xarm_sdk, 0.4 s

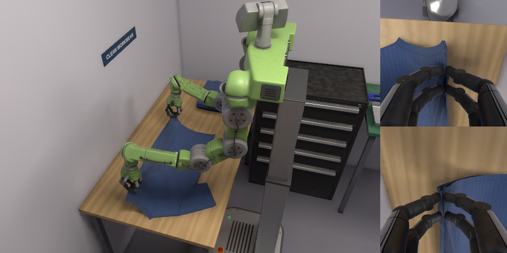R 567 -292 146, 17 0 -99, -99 0 -17, 1, tips 18 -10 144, 18 6 143, -18 8 144, -18 -9 144. L 560 309 146, 17 0 -99, 99 0 17, 1, tips 18 9 144, 18 -8 144, -18 -7 144, -18 9 145. Base. Camera -82 1158 1344, 27 -72 -63, -95 -32 -4
right.set_servo_cartesian([567.1, -292.1, 145.8, -170.3, 0.2, -90.2])
right.set_gripper_position(4)
right.move_thumb(18.0, -10.3, 144.5)
right.move_index(18.4, 6.2, 143.2)
right.move_middle(-18.4, 7.5, 143.9)
right.move_ring(-18.4, -8.7, 144.1)
left.set_servo_cartesian([559.6, 308.6, 146.3, 170.2, 0.2, 89.7])
left.set_gripper_position(4)
left.move_thumb(18.1, 9.0, 144.1)
left.move_index(18.4, -7.5, 143.9)
left.move_middle(-18.4, -7.0, 143.7)
left.move_ring(-18.4, 8.5, 144.6)
base.move(0.0, 0.0, 0.0)

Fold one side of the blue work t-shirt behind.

right.set_servo_cartesian([596.4, -292.2, 112.3, -172.1, 0.2, -90.1])
right.set_gripper_position(0)
right.move_thumb(18.6, 18.5, 126.1)
right.move_index(18.4, -30.4, 115.5)
right.move_middle(-18.4, -31.7, 114.7)
right.move_ring(-18.4, 30.8, 114.3)
left.set_servo_cartesian([588.8, 308.7, 112.5, 172.5, -0.2, 89.7])
left.set_gripper_position(0)
left.move_thumb(18.2, -18.4, 126.3)
left.move_index(18.4, 31.5, 114.4)
left.move_middle(-18.4, 31.0, 114.2)
left.move_ring(-18.4, -31.2, 114.3)
base.move(0.1, 0.0, 0.0)
